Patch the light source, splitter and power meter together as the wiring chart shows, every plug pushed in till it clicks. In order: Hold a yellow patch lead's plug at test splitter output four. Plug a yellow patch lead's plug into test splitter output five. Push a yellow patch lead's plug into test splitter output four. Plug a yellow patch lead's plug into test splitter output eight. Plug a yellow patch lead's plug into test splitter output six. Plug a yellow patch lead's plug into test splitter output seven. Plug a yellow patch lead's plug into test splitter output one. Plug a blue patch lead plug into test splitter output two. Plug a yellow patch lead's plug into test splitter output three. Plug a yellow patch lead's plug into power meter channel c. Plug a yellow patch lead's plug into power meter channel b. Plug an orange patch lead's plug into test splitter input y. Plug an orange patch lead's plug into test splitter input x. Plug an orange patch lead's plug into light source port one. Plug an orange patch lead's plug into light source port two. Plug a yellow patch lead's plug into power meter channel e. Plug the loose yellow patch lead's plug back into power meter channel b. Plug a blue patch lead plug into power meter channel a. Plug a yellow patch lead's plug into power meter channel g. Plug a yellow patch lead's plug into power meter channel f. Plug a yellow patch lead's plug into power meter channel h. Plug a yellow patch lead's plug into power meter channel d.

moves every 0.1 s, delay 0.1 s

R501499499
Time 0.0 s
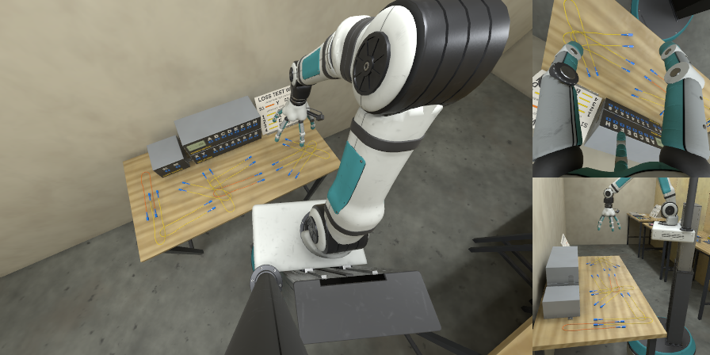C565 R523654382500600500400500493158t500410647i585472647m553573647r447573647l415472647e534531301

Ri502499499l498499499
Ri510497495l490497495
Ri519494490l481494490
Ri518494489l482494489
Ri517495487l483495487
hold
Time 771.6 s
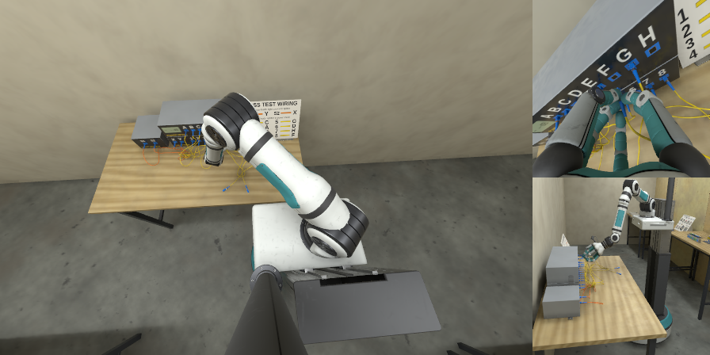C565 R431700407489552585501585448030t500487647i509501645m517523642r483521641l491502646e476578322

hold
hold
hold
R501499504501500499500
R501499509501501499500
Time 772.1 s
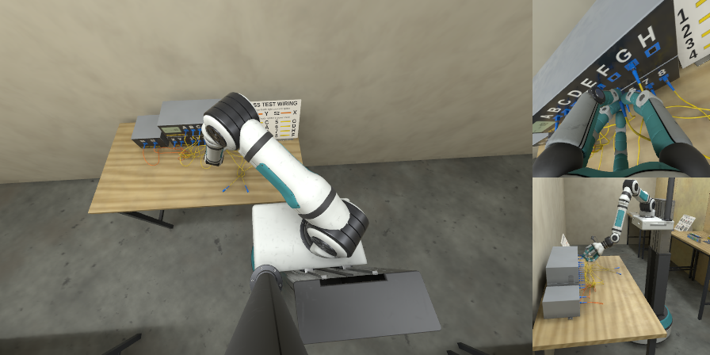C565 R431700407489552585501585448030t500487647i509501645m517523642r483521641l491502646e476578322

R502499511501501499500
R502499510501501499500
R501498507
R501498505
R501498504
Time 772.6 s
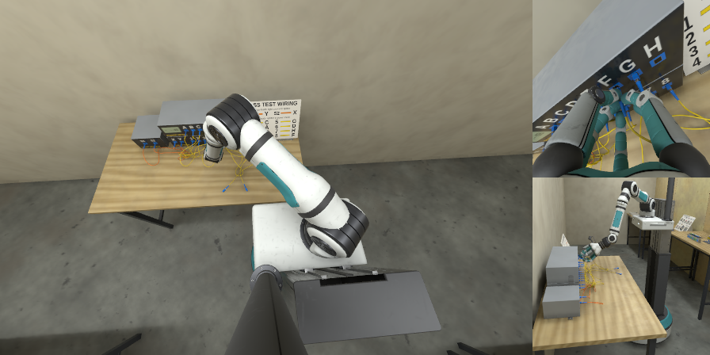C565 R431700412491551586501586449030t500487647i509501645m517523642r483522641l491502646e477580324

R501499504501500500500
R501500503506500500500t500495499
R501500503511500501500t500492498
R500500504513500501500
R500498504513500501500t500497500
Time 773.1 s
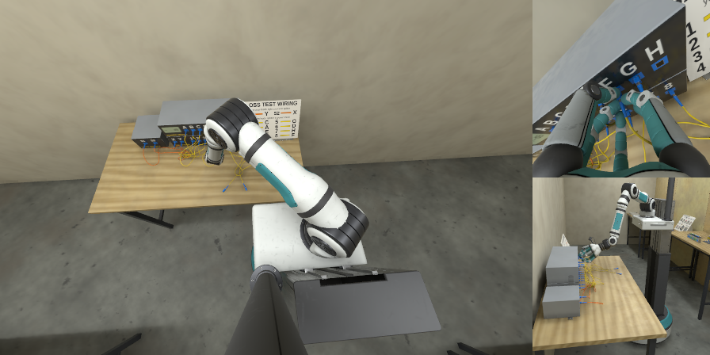C565 R431700414491542590501591458033t500482645i508502645m517523642r483522641l491503645e475584325

R500498503509500501500t500502501
R501497503t500503501
hold
hold
R500497503501501501500
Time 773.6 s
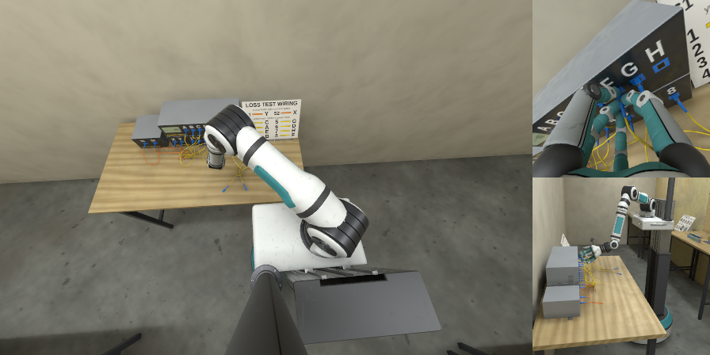C565 R431700415491533594501594467032t500483646i508502645m517523642r484522641l491503645e474589326

Rt500509500m496495501r504495501
hold
Rm496495501r504495501
Rt500506499m496495501r504495501
Rt500509498m496495501r504495501
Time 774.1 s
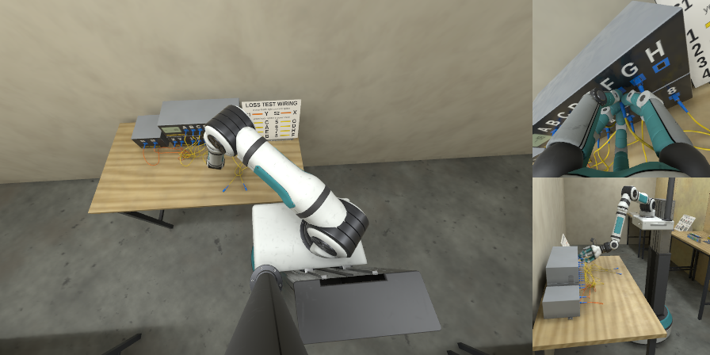C565 R431700415491533594500594467021t500489648i508503644m513518643r487517643l491504645e473589326

R501498503t500511496m496495500r504495500
hold
hold
hold
hold
R501499505
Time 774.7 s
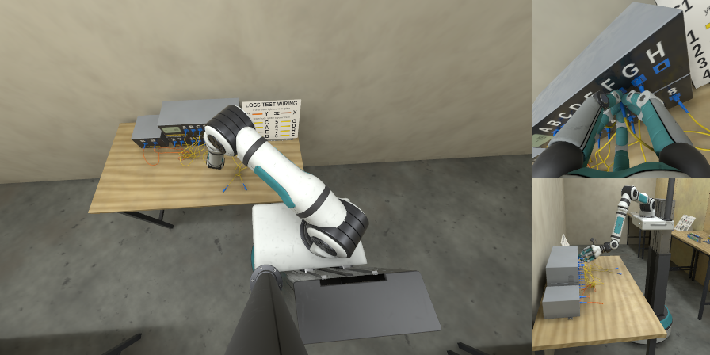C565 R431699415491532594500595468016t500490649i508503645m510516645r490516645l491504645e473589326

R501498508
R501498510
R501499511
hold
Rt500500498m497494500r503494500
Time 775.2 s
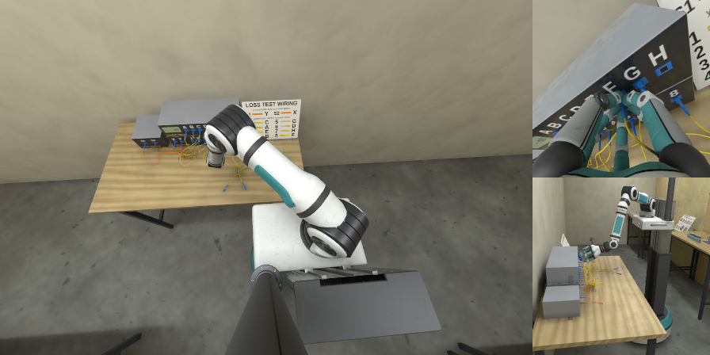C565 R431699417491532594500595468015t500492648i508504644m510516645r490516645l491504645e474589327

Rt500498497
Rt500497497
Rt500501497m498494500r502494500
Rt500504499m498494500r502494500l511497494
Rt500508500i489498494
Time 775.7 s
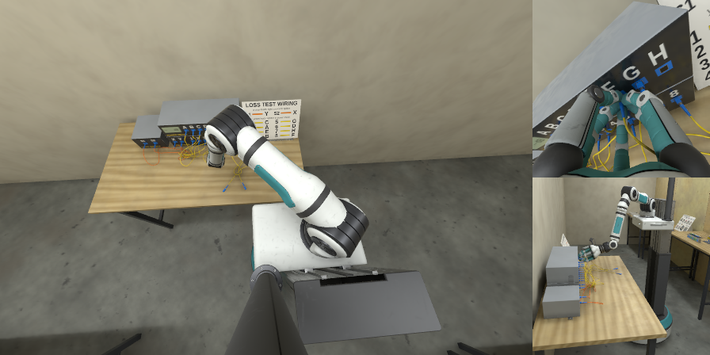C565 R431700417491533594500594467014t500489645i508502644m508515648r491515648l491503645e474589327

hold
Rt500502502m497492498r503492498
Rt500500502
R501501505t500498502r504492497
R501501503t500497501m497493497
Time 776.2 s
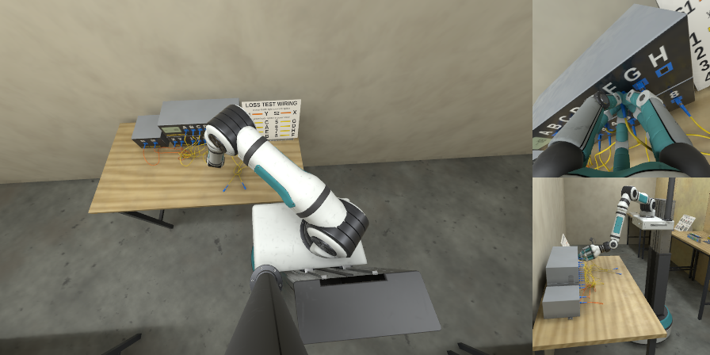C565 R431699417491532594500595468009t500494647i508501645m508513650r493513650l490502646e474589327

R502501501t500496500l511499494
R502501499t500495499i489500494l511500494
R502500499
Rt500503500
Rt500507500
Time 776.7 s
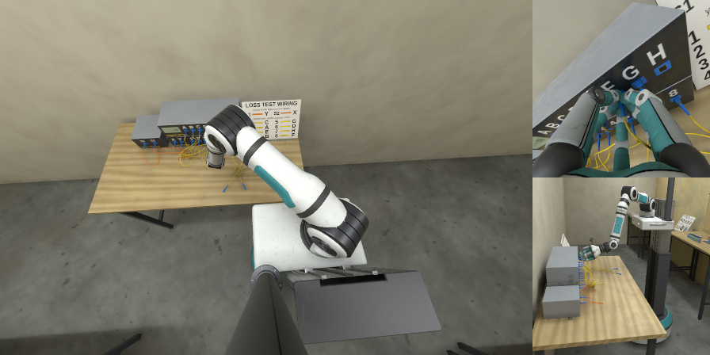C565 R431700415491532594500595468010t500488646i508499645m507511649r493512649l490500646e474589326

Rt500508499
Rt500510498
Rt500499500i506498501m504505501r495505501l494498501
R501501499t500491500l494497501
Rt500491500m504505500r495504500l494496501
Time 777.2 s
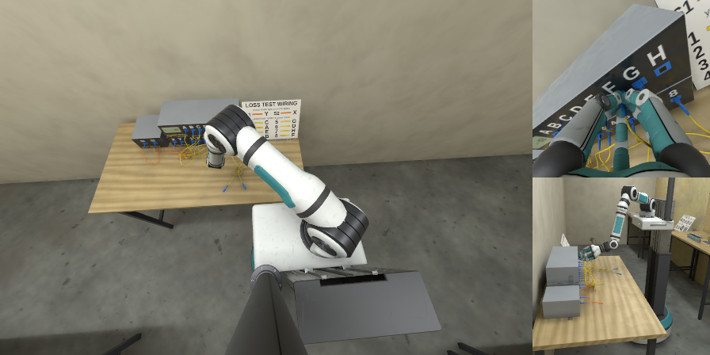C565 R431699416491532594500595468011t500492648i509499645m509513649r491513649l488500646e473589326

Rt500491500i506498500m504505500r496505500l494497500
Rt500491500i506498500m504505500r496505500l494498500
Rt500491499i506498500m504505500r496505500l494499500
Rt500490500i506498500m504505500r497505500
Rt500490502m504505500r497505500
